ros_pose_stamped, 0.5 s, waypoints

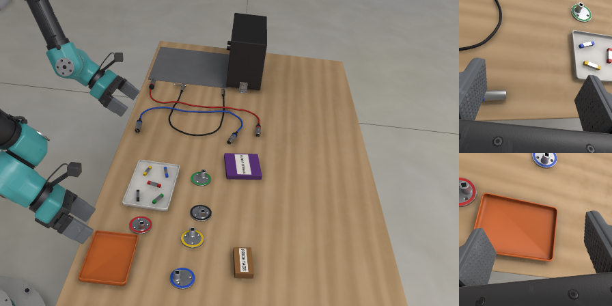R 514 -352 134, 78 -19 -59, 3 -94 34, 94. L 604 141 135, 80 -32 -51, -34 -94 5, 94. Camera 636 -1131 949, 18 77 -62, 98 -16 9
right_pose: {position: {x: 0.5138, y: -0.3525, z: 0.1339}, orientation: {x: 0.889, y: 0.089, z: 0.425, w: 0.148}}
right_gripper: {position: 0.0940}
left_pose: {position: {x: 0.6043, y: 0.1414, z: 0.1347}, orientation: {x: 0.857, y: -0.137, z: 0.485, w: 0.106}}
left_gripper: {position: 0.0940}

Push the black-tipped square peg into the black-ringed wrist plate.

right_pose: {position: {x: 0.5316, y: -0.3352, z: 0.1199}, orientation: {x: 0.899, y: 0.138, z: 0.401, w: 0.113}}
right_gripper: {position: 0.0417}
